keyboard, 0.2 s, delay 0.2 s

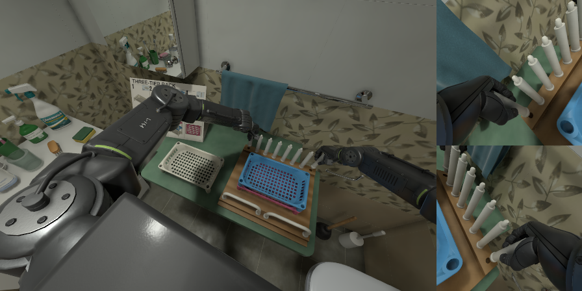R 446 600 383, 0 100 0, 2 0 100, 10, tips 14 28 104, 20 50 105, 5 51 105, -8 33 51, -17 33 46. L 161 598 517, 0 100 0, -66 0 -75, 9, tips 13 -29 104, 20 -51 105, 4 -51 105, -8 -34 52, -17 -33 47. Base. Head 28 52. Camera 708, 0 79 62, 100 0 0

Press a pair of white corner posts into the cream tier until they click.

R> a12 r41 w1 q1 x10 thumb 0 2 -2 middle 0 -1 -1 ring 0 0 -1 little 0 1 -1 L> a10 r41 x9 thumb 0 1 1 middle 1 -1 0 ring 0 0 -1 little 0 0 -1
